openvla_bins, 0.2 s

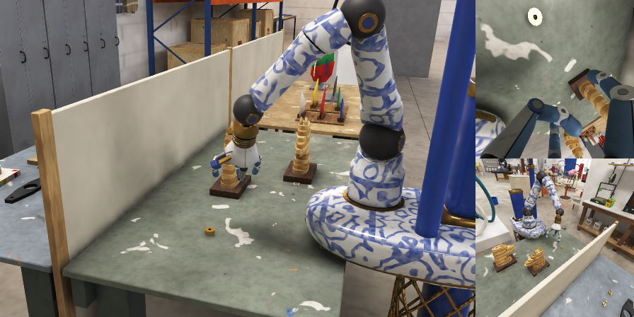R 1 60 1244, -10 70 71, -18 -71 68, 87, tips 0 27 97, 56 32 147, -55 31 147. Base. Camera 627, 3 -94 -35

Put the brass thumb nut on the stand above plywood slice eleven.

108 152 111 129 96 115 156 128 129 129 128 128 128 128 128 128 128 128 128
